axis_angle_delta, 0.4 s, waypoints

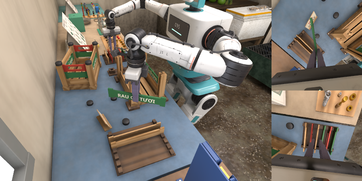R 424 -454 90, 0 0 -100, -100 -2 0, 20. L 470 275 196, 0 0 -100, -55 -84 0, 6. Base. Camera 632 771 667, -24 -73 -64, -95 31 -1

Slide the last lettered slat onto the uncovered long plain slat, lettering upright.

right position: 0.0 0.0 0.0; rotation: -0.92 -0.38 0.11 0.1
left position: -1.4 -14.6 3.1; rotation: -0.01 0.01 -1.00 28.1; gripper: 0.0
base: 0.0 0.0 0.0
